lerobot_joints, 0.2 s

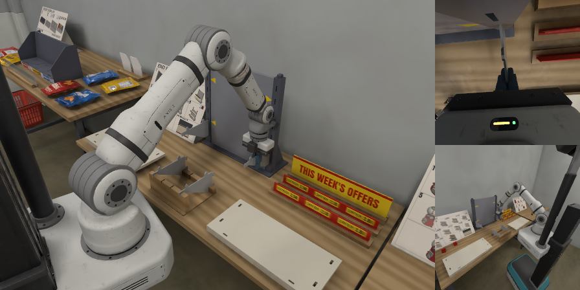R joints -15 51 91 0 37 1, 630 149 91, 0 0 -100, 24 -97 0, 3. Torso joints 515. Base. Camera -27 -592 810, 46 71 -54, 84 -54 0
{"j1.pos": -14.7, "j2.pos": 51.3, "j3.pos": 91.5, "j4.pos": 0.0, "j5.pos": 37.4, "j6.pos": 0.8, "grip.pos": 3, "t1.pos": 515.0, "forward.pos": 0.0, "left.pos": 0.0, "turn_left.pos": 0.0}

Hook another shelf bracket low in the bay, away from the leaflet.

{"j1.pos": -14.6, "j2.pos": 51.8, "j3.pos": 91.4, "j4.pos": 0.1, "j5.pos": 37.0, "j6.pos": 0.9, "grip.pos": 0, "t1.pos": 515.1, "forward.pos": 0.2, "left.pos": 0.0, "turn_left.pos": 0.0}
